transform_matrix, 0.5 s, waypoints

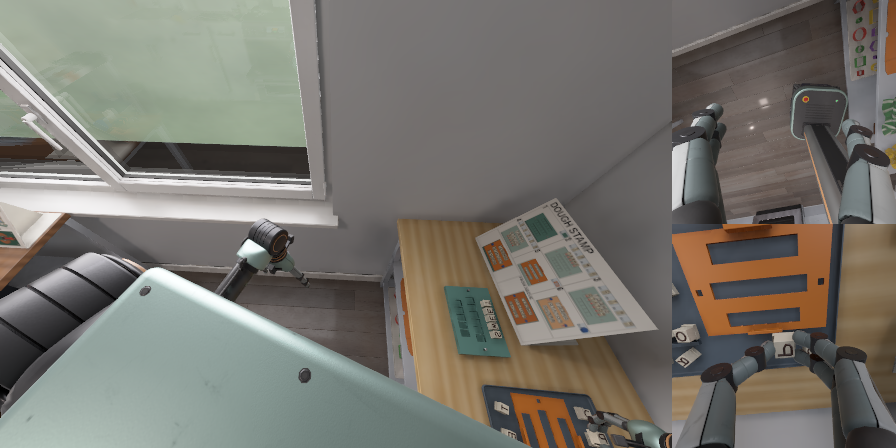R 274 -613 96, 0 -1 -100, 97 26 0, 17, tips 0 -17 145, 12 17 146, -12 18 146. L 322 290 154, 0 0 -100, 0 -100 0, 126, tips 0 75 145, 12 -74 147, -12 -74 147. Base. Camera 119 27 844, 54 23 -81, 39 -92 0
right matrix: -0.255 0.967 -0.003 0.274 0.967 0.255 -0.006 -0.613 -0.005 -0.005 -1.000 0.096; gripper: 0.017; thumb: 0.000 -0.017 0.145; index: 0.012 0.017 0.146; middle: -0.012 0.018 0.146
left matrix: 1.000 0.000 -0.002 0.322 0.000 -1.000 0.000 0.290 -0.002 0.000 -1.000 0.154; gripper: 0.126; thumb: 0.000 0.075 0.145; index: 0.012 -0.074 0.147; middle: -0.012 -0.074 0.147
base: 0.000 0.000 0.000

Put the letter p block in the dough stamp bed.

right matrix: 0.407 0.913 -0.001 0.336 0.913 -0.407 0.000 -0.509 -0.001 -0.001 -1.000 0.095; gripper: 0.002; thumb: 0.000 -0.010 0.142; index: 0.012 0.010 0.144; middle: -0.012 0.011 0.144
left matrix: 1.000 0.000 -0.001 0.322 0.000 -1.000 -0.002 0.290 -0.001 0.002 -1.000 0.154
base: 0.000 0.000 0.001
